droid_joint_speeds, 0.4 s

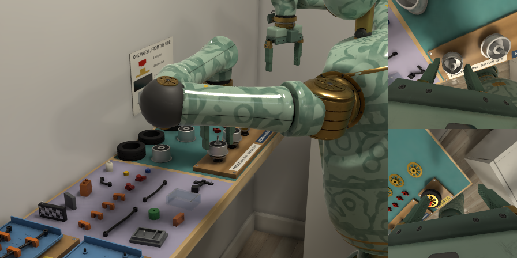R joints 138 61 -108 109 -111 118 -155, 482 -313 131, 0 0 -100, -32 -95 0, 110. L joints 116 53 -88 134 139 -114 93, 393 194 63, 0 0 -100, -43 -90 0, 55. Torso joints 195. Camera -271 1196 558, 55 -75 -36, -81 -59 -1

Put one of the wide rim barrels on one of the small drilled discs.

[0.00, 0.00, 0.00, 0.00, 0.00, 0.00, 0.00, 0.00, 0.24, -0.03, 0.02, -0.40, 0.35, -0.24, -0.21, 0.50, 0.000]
